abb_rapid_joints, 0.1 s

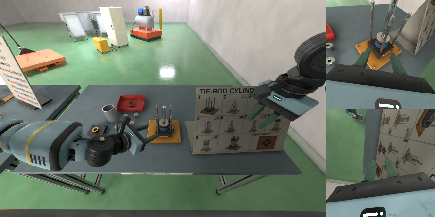R joints 120 65 -75 120 100 -104 121, 417 -310 220, 1 1 -100, 90 43 1, 26. L joints 113 46 -119 132 -4 -42 -90, 463 59 85, 62 -63 -47, -71 -70 0, 57. Torso joints 414. Base. Head 0 45. Camera 191 0 503, 71 0 -71, 0 -100 0
T_ROB_R: MoveAbsJ [119.5,64.9,-75.4,119.8,100.5,-104.2,120.9], vmax, fine, tool0;
T_ROB_R: g_MoveTo 26.1;
T_ROB_L: MoveAbsJ [113.4,46.0,-118.6,132.4,-3.6,-42.1,-89.7], vmax, fine, tool0;
T_ROB_L: g_MoveTo 57.5;
Set_torso [414.4];
Set_base [0.0,0.0,0.0];
Set_head [0.3,45.0];

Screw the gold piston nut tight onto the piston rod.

T_ROB_L: MoveAbsJ [111.2,55.2,-120.9,137.6,-9.4,-39.8,-91.3], vmax, fine, tool0;
T_ROB_L: g_MoveTo 45.4;
Set_base [0.1,-0.1,0.0];
